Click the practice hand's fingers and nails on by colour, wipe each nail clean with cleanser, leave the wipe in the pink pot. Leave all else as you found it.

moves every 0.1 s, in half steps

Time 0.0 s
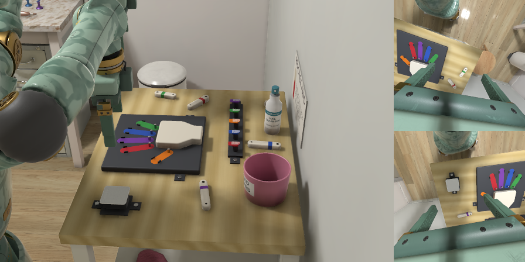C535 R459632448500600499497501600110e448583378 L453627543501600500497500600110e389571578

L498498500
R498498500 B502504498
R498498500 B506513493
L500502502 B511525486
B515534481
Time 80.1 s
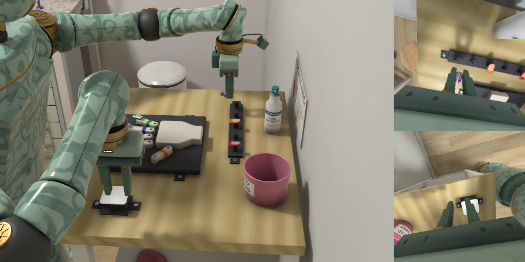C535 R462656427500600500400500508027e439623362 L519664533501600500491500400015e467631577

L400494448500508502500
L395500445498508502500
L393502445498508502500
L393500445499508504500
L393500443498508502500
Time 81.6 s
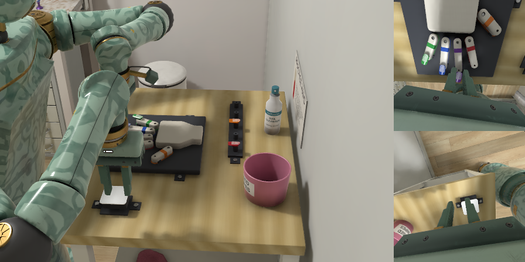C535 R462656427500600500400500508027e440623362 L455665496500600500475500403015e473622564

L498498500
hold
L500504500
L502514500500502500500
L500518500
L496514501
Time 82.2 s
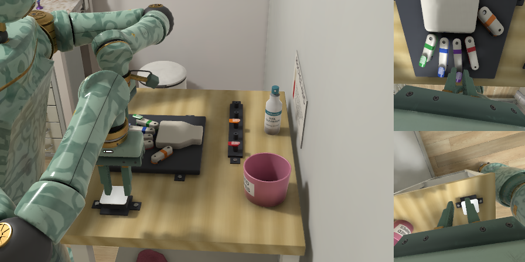C535 R462656427500600500400500508027e439623362 L455668496500600500474500403015e473624565

L494508499500498498500e500514498
L496504501500492498500
L498504500498484500500
L498506500498476502500
L498506500500478502500
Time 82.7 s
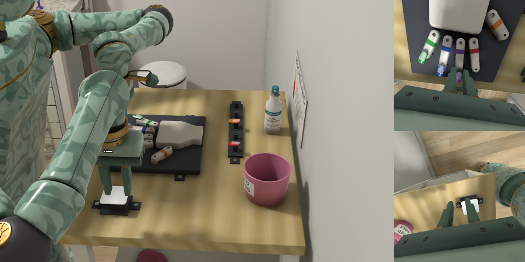C535 R462656427500600500400500508027e439623362 L455669497501600500488500401015e473625565

L498504500500488500500
L498502500500496500500
hold
hold
L498502500500488500500
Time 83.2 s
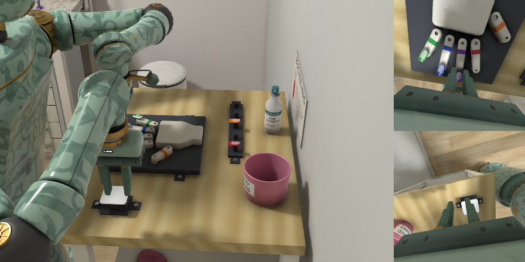C535 R462656427500600500400500508027e439623362 L455669497501600500491500400015e473624565

L498504500500478500500
L498508500500484500500
L498510500
hold
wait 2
L498504500
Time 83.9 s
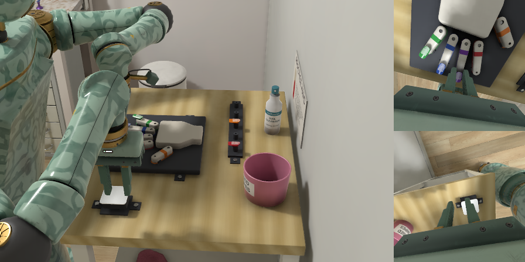C535 R461656427500600500400500508027e439623362 L455669497501600501502501400015e473623565

L498500500498498500510
L498500500498498500508
L500498500500500500500
hold
hold
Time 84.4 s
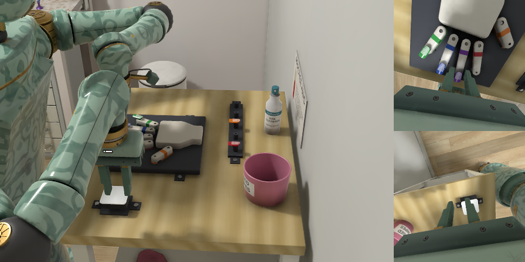C535 R461656427500600500400500508027e439623362 L455669497501600500502500400023e473623566

L498490500
L496480501
L492480499
L488486500
hold
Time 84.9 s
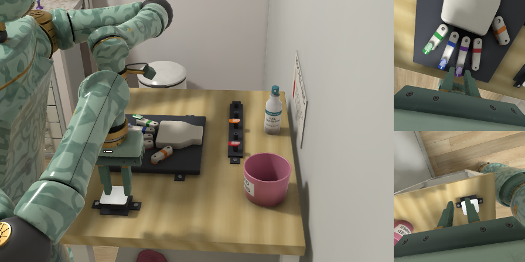C535 R462656427500600500400500508027e439623362 L454665497501600500502500400023e473619565

hold
L498500500500500502477
hold
hold
hold
hold
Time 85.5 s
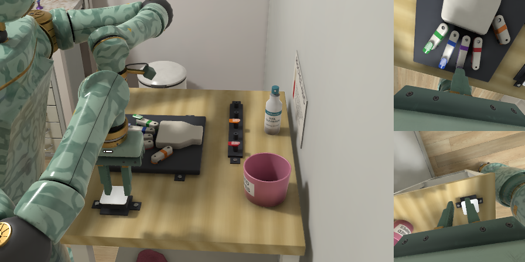C535 R462656427500600500400500508027e439623362 L454665497500600500502500400000e473619565

L500506500
L498514500
L498518500
L500516500
L500516502
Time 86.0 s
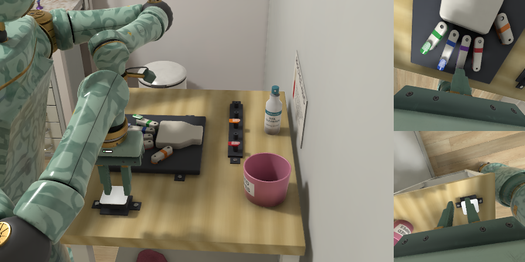C535 R461656427500600500400500508027e439623362 L453668496500600500502500400000e473621565

L500520502
L500522500
L500524500500500500500
L500526500
L500528500
L500530500
L500532500
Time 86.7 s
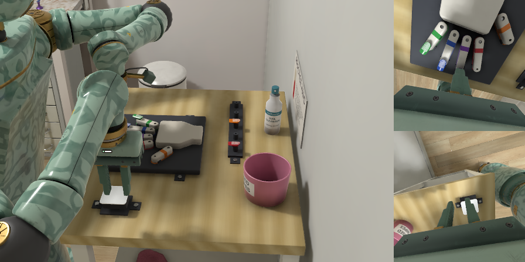C535 R461656427500600500400500508027e439623362 L453668497501600500502500400000e473622565

hold
hold
L500512500e502516498
L504492501e500498498
L530478497e498488502
L557470490e498490502
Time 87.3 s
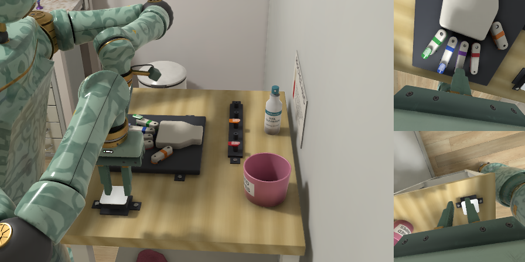C535 R461656427500600500400500508027e440623362 L458665496500600500502500400000e473621566

L585480485500502500500
L604494482500504498500
L613500483500504498500
L613500483
L614498480500502498500
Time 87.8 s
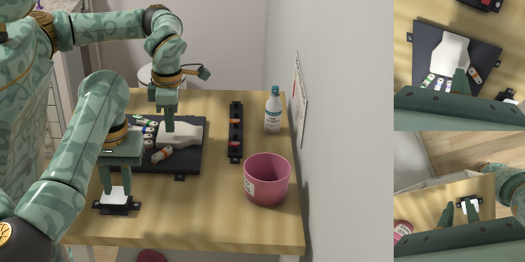C535 R461656427500600500400500508027e440623362 L485664493499600500500500400000e474623562

L612500481500504498528e507522456
L615500482e507522446
L611500483e506516438
L602500482499502496500
L589498485
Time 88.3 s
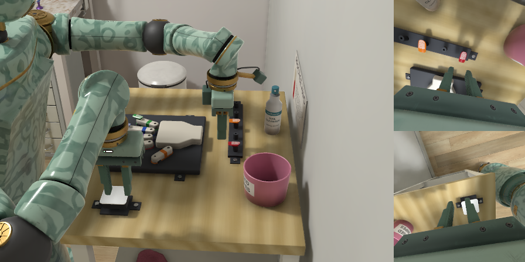C535 R462656427500600500400500508027e439623362 L518664489499600500497500400028e476627546

L563498489499502496500
L539498493
L519498495
L506498497
hold
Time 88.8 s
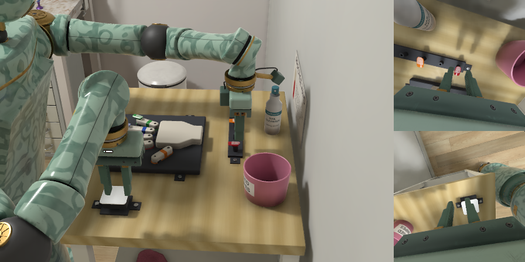C535 R462656427500600500400500508027e439623362 L525664488500600500496500400028e476627538

hold
L498516502500504500500
L497534505500506500500
L498534502
L498526500
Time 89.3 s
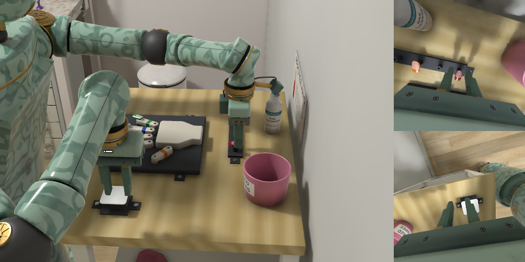C535 R462656427500600500400500508027e439623362 L525671489500600500494500400028e476631539

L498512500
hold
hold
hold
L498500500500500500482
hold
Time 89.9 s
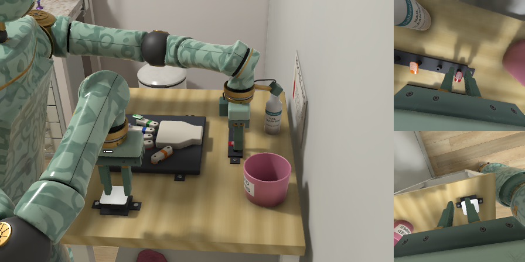C535 R462656427500600500400500508027e439623362 L525672489500600500494500400015e475632539

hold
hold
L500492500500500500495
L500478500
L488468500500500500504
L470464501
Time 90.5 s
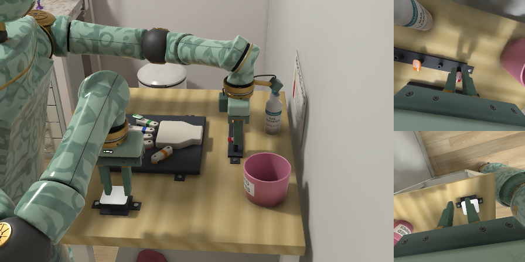C535 R462656427500600500400500508027e439623362 L524668489500600500494500400015e476630540

L443468502
L413482501
L394494500500498502504
L387500501
L385502502
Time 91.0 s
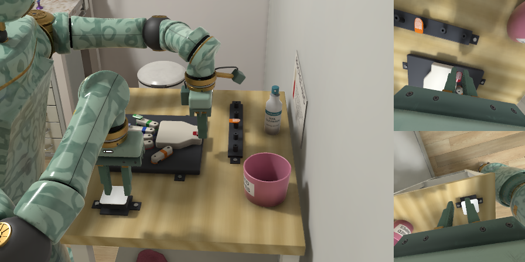C535 R462656427500600500400500508027e439623362 L504663488502600500495500400015e475626553

L383502502501498504504
L383500502
L385500502e499486508
L392500500500498502500e502488498
L405502500
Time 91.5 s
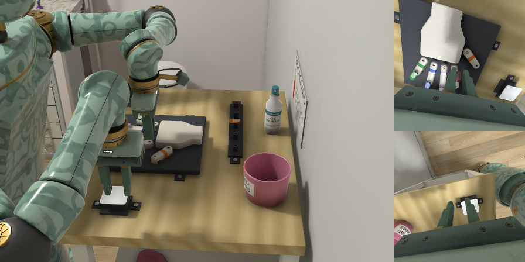C535 R461656427500600500400500508027e439623362 L471664487501600500496500400015e475622557

L425502501
L447506501
L469506499
hold
hold
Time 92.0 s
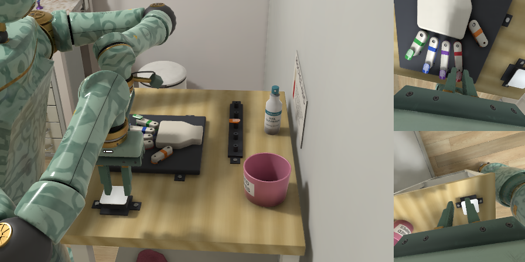C535 R462656427500600500400500508027e440623362 L458665487500600500497500400015e475620555

L498498500
hold
L500504500
L502514500500498500500
L500518500
L496514499
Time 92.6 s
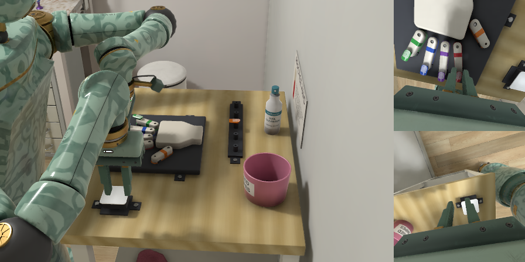C535 R462656427500600500400500508027e439623362 L459667487500600500498500400015e475622556

L494508499500498500500
L498506498500494500500
L498506500500486500500
L498506500500474500500
L498506500500476500500
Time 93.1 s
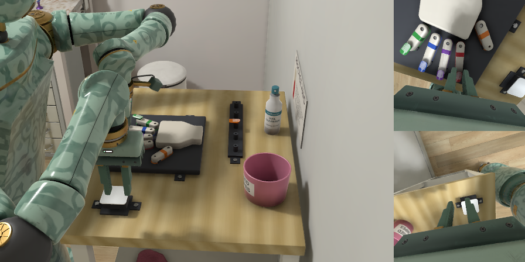C535 R461656427500600500400500508027e440623362 L458668487501600500511500401015e475621555

L498506500500488500500
hold
hold
L498508500500488500500
L498508500500476500500e500506502
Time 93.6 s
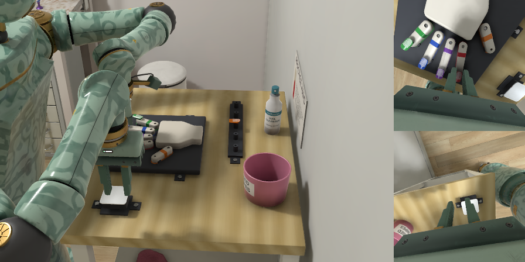C535 R461656427500600500400500508027e439623362 L458668487501600500520500402015e475620556

L498510500e500510502
L498510500500494502500
hold
hold
L498502500
L498498500
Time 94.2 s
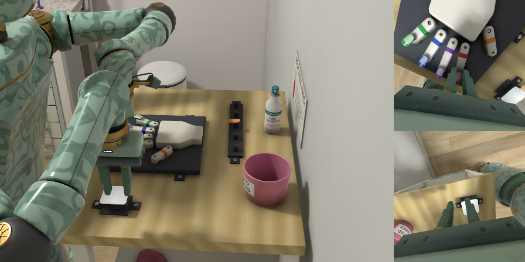C535 R461656427500600500400500508027e439623362 L458669487500600501525500403015e475620556

hold
L498496500
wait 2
L498498500500500500510
L498498500500500500508
hold
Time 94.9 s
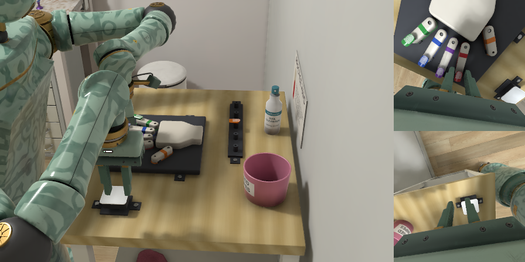C535 R461656427500600500400500508027e439623362 L458668487500600501525500403023e475620556

L500498500
hold
hold
L496494499
L492482499
L490480500500502500500
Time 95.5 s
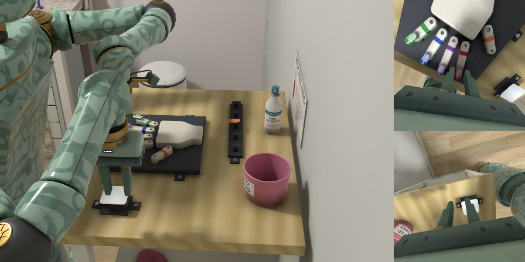C535 R462656427500600500400500508027e439623362 L458667487500600500525500403023e475618556

hold
L498498500
L500500500500500500477
hold
L498498500
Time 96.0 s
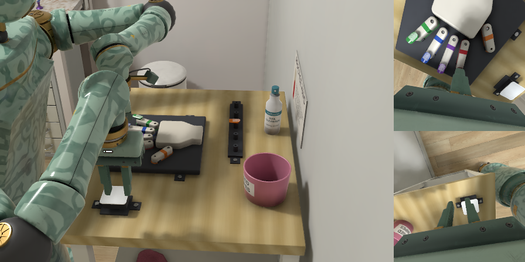C535 R462656427500600500400500508027e439623362 L457665486500600500524500403000e475617555

hold
L498500500
L500508500
L500514500
L498516500
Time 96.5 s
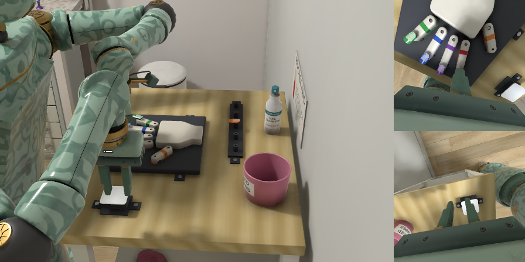C535 R462656427500600500400500508027e439623362 L457667486500600500524500403000e475618555

L498516500
L498522500
L498524500
L498522500
R500500500 L498526500
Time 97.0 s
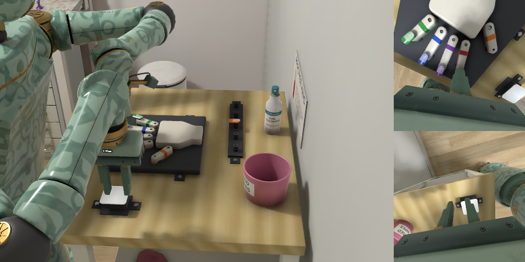C535 R461656427500600500400500508027e439623362 L457668486501600500525500403000e475619555

L498528500
L498530500500500502500
hold
L498532500
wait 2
L498510500
L502490502
L528476511500504500500
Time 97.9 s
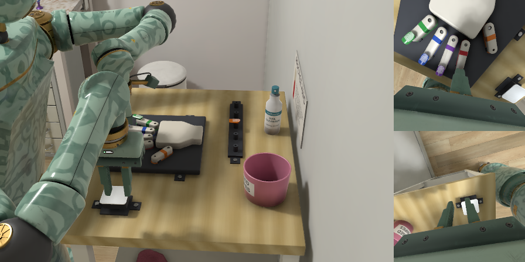C535 R462656427500600500400500508027e440623362 L457668486500600500524501403000e475618555

L558470520500508500500e494500536
L586482530500510500500e491518542
L605496535500512500500
L610500536500514500500
L610500538500514498500
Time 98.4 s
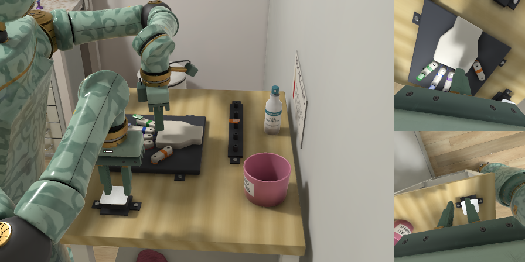C535 R461656427500600500400500508027e439623362 L478664494499600500516500401000e473622565

L610500538500512498500
L612500537500512498528
L612498537501514496500
L610500536502514498500e506524477
L601500531500512498500
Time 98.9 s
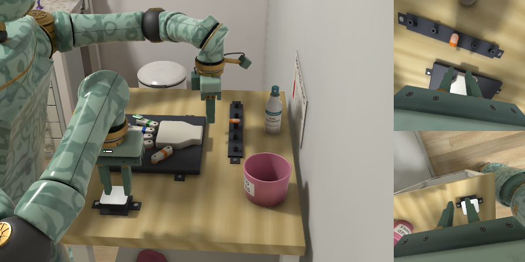C535 R461656427500600500400500508027e439623362 L512664507499600500501500400028e473628564

L588500527500510498500
L565496521501508496500
L539498514501506496500
L519500505
L506498501
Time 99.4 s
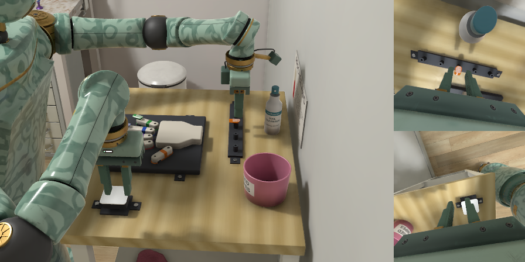C535 R462656427500600500400500508027e440623362 L527665513500600500495500400028e474629558

hold
hold
L498516500
L498534502500502500500
L498534502
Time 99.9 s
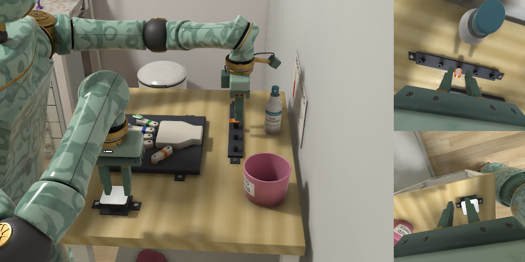C535 R462656427500600500400500508027e440623362 L527668514500600500494500400028e474632558

L498524502
L498512500
hold
hold
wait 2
L500500502
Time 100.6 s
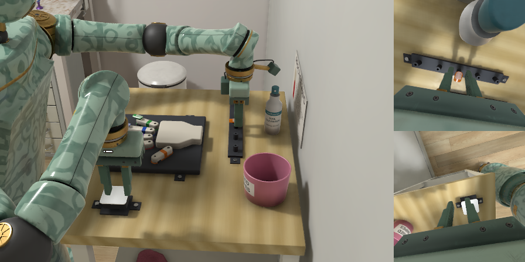C535 R462656427500600500400500508027e440623362 L527672514500600500494501400028e474634559

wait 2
L498498500
hold
L498498500498500500484
hold
L500514502502500500503
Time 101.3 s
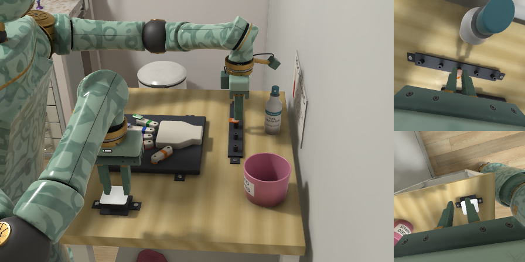C535 R461656427500600500400500508027e439623362 L526670514500600499494499400012e473634559

L502510502
hold
hold
hold
hold
L500500500
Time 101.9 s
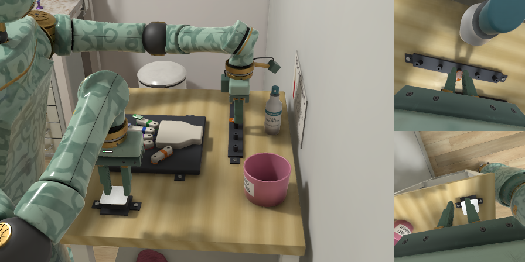C535 R461656427500600500400500508027e440623362 L527670514500600500494500400015e474634559

L500498500
L500498500502500500515
hold
hold
hold
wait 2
